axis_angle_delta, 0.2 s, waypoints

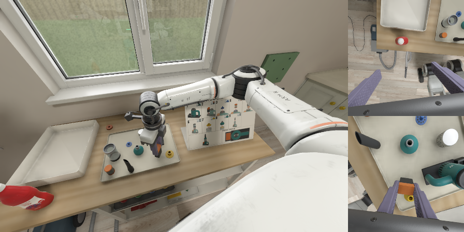R 434 -110 738, 0 0 -100, 71 -70 0, 35. L 397 340 1010, 0 0 -100, 0 -100 0, 128. Base. Head -28 43. Camera 143 -40 1214, 64 -35 -68, -48 -88 0

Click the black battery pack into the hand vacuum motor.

right position: 0.7 -0.2 3.6; rotation: -0.07 0.04 -1.00 6.5; gripper: 2.1
left position: 0.0 0.0 0.0
base: 0.0 0.0 0.0
